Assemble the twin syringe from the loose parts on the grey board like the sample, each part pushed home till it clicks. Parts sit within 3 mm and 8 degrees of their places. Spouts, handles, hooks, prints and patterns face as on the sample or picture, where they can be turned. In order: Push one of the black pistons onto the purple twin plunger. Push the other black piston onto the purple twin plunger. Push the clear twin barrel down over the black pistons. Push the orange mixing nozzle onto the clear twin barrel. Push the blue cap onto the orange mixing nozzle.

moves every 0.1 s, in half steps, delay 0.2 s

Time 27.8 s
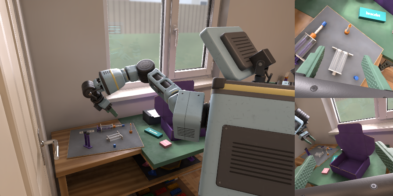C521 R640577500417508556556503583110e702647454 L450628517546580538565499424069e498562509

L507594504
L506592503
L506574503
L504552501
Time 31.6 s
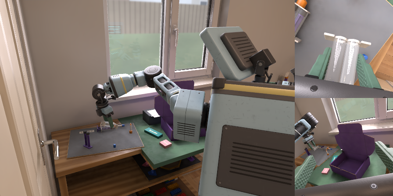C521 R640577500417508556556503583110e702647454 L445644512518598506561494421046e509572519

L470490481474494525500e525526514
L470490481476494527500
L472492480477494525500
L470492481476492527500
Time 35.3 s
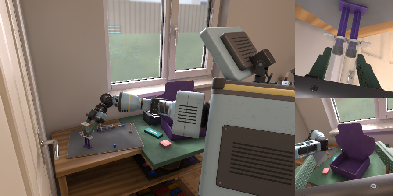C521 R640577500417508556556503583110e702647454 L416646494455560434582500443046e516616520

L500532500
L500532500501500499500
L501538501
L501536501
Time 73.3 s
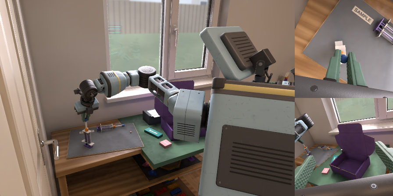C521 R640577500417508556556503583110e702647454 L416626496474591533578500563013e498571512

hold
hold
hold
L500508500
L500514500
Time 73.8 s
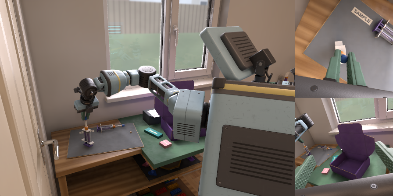C521 R640577500417508556556503583110e702647454 L416625496474591533578500562013e498570512

L500512500
L500506500500500500511
hold
L500502500
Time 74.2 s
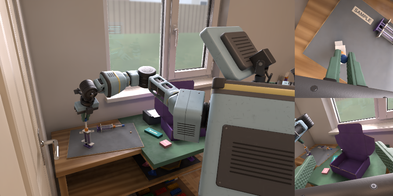C521 R640577500417508556556503583110e702647454 L416627496474591533578500562013e498571512

hold
L501498499500500500536
L503478497
L507456493
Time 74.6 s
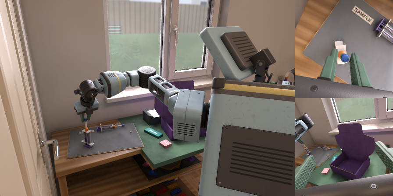C521 R640577500417508556556503583110e702647454 L416627496474591533578500562024e498571513

L524440476501498501500
L541432456503494503500
L554440444506492503500
L558454437506490503500
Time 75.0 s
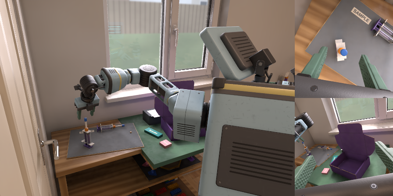C521 R640577500417508556556503583110e702647454 L418619494473591533578500563060e500568513

L550470445503492503500e517476500
L537480461503494503500e510484499
L519490479e506492500
hold
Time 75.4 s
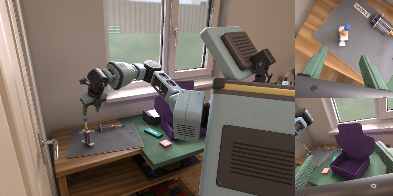C521 R640577500417508556556503583110e702647454 L430608481468589534574500568060e504563513

L500502500
hold
hold
hold
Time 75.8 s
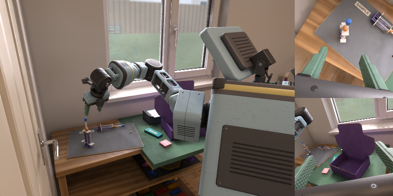C521 R640577500417508556556503583110e702647454 L432607479467588534573500569060e505562513

hold
hold
hold
hold
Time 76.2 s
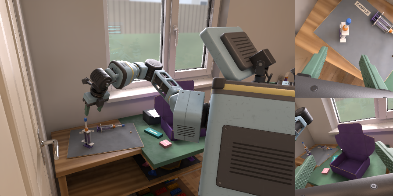C521 R640577500417508556556503583110e702647454 L432607479468588534573500569060e505562513

hold
hold
hold
hold
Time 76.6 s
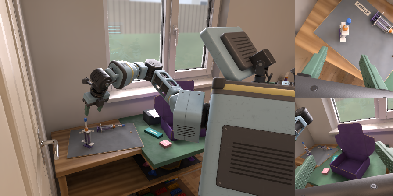C521 R640577500417508556556503583110e702647454 L432607479468588534573500569060e505562513

done
